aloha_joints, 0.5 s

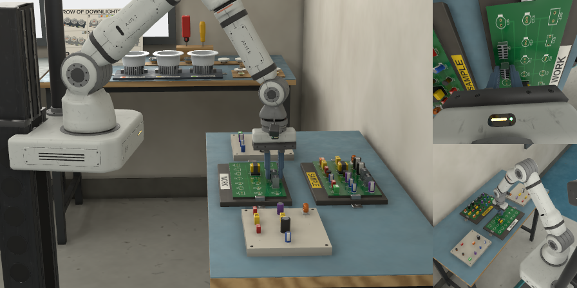R joints 7 42 108 0 29 75, 576 -61 42, 2 0 -100, -99 -15 -2, 21. Torso joints 546. Base. Camera 670 -1866 680, -13 95 -29, 99 13 -1
[0.117, 0.739, 1.877, -0.002, 0.508, 1.300, 0.19, 0.546, 0.000, 0.000, 0.000]

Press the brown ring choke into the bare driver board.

[0.164, 0.680, 1.827, -0.006, 0.619, 1.257, 0.19, 0.546, 0.000, 0.000, 0.000]
